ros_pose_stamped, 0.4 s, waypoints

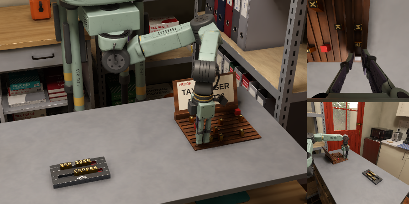R 692 158 39, 0 0 -100, 100 -4 0, 23. Base. Camera 1943 -467 998, -81 29 -51, 34 94 0
pose: {position: {x: 0.6917, y: 0.1579, z: 0.0391}, orientation: {x: 0.722, y: 0.692, z: -0.001, w: 0.001}}
gripper: {position: 0.0234}
base: {forward: 0.0000, left: 0.0000, turn_left: 0.000}

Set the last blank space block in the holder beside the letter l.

pose: {position: {x: 0.6917, y: 0.1579, z: 0.0371}, orientation: {x: 0.722, y: 0.692, z: 0.000, w: 0.001}}
